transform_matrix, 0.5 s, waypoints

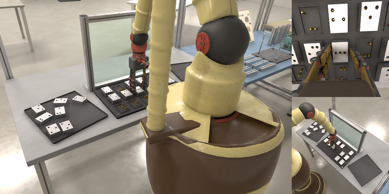R 565 60 42, 0 0 -100, 27 -96 0, 52. Base. Camera -433 364 648, 80 -28 -54, -31 -95 4
matrix: 0.962 0.272 -0.004 0.565 0.272 -0.962 0.002 0.060 -0.003 -0.003 -1.000 0.042; gripper: 0.052
base: 0.000 0.000 0.000

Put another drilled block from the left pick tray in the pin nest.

matrix: 0.944 0.330 -0.005 0.566 0.330 -0.944 0.001 0.081 -0.004 -0.002 -1.000 0.073
